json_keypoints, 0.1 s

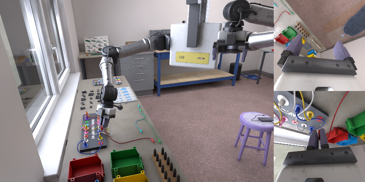R 625 -321 121, 33 -8 -94, 6 100 -7, 10. L 430 221 482, 0 0 -100, 0 100 0, 94. Base. Camera 1225 250 634, -80 -47 -37, -49 87 -4
{"right": {"points": [585.4, -310.9, 233.3, 624.5, -335.4, 121.5, 626.2, -305.9, 119.6]}, "left": {"points": [429.7, 220.7, 602.4, 429.7, 277.6, 482.3, 429.7, 163.6, 482.4]}, "base": [0.0, 0.0, 0.000]}

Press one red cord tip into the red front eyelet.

{"right": {"points": [576.2, -312.0, 194.6, 628.0, -328.8, 87.2, 630.3, -309.0, 87.0]}, "left": {"points": [429.4, 220.7, 602.2, 429.4, 277.6, 482.2, 429.5, 163.6, 482.3]}, "base": [-0.1, -0.1, 0.000]}
